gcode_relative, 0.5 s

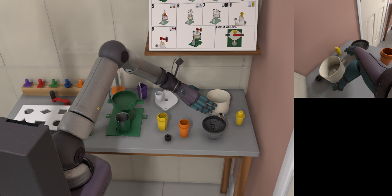R 647 -346 90, 53 -63 -57, -76 -65 0, 96, tips 15 -21 118, 21 115 119, 4 116 120, -12 116 117, -28 111 97. Base. Camera -479 -457 952, 75 26 -61, 29 -96 -5

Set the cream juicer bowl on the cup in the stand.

G91 G1 X32.3 Y-37.6 Z-11.0 A0.0 B0.0 C-0.5 S96.0
M100 (thumb) 0.0 5.1 3.0
M100 (index) -0.5 -6.1 3.7
M100 (middle) 0.0 -5.0 3.0
M100 (ring) 0.0 -6.0 3.0
M100 (little) 0.2 -10.1 7.1
